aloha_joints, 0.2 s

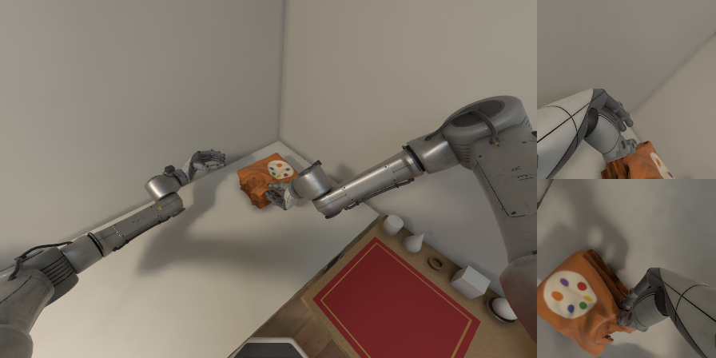R joints 82 43 -118 110 20 -29 -96, 637 -13 93, 64 70 -32, -22 -23 -95, 0, tips 16 38 136, 25 53 135, 6 55 136, -11 52 131. L joints 30 44 -49 80 20 15 114, 736 182 146, 20 -97 -14, -98 -19 -7, 22, tips 15 -31 134, 25 -69 135, 6 -70 135, -11 -70 132. Torso joints 752. Base. Head 0 46. Camera 137 1 671, 69 0 -72, 0 -100 0
[0.519, 0.773, -0.856, 1.400, 0.347, 0.256, 1.996, 0.21, 0.015, -0.031, 0.134, 0.025, -0.069, 0.135, 0.006, -0.070, 0.135, -0.011, -0.070, 0.132, 1.438, 0.753, -2.058, 1.916, 0.350, -0.510, -1.673, 0.00, 0.016, 0.038, 0.136, 0.025, 0.053, 0.135, 0.006, 0.055, 0.136, -0.011, 0.052, 0.131, 0.752, 0.000, 0.000, 0.000, 0.001, 0.805]

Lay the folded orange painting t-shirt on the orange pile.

[0.519, 0.773, -0.856, 1.400, 0.347, 0.256, 1.996, 0.21, 0.015, -0.031, 0.134, 0.024, -0.070, 0.135, 0.006, -0.070, 0.135, -0.011, -0.070, 0.132, 1.442, 0.754, -2.059, 1.919, 0.352, -0.510, -1.672, 0.11, 0.015, 0.034, 0.134, 0.025, 0.067, 0.136, 0.006, 0.067, 0.135, -0.011, 0.067, 0.132, 0.752, 0.000, 0.000, 0.000, 0.001, 0.805]
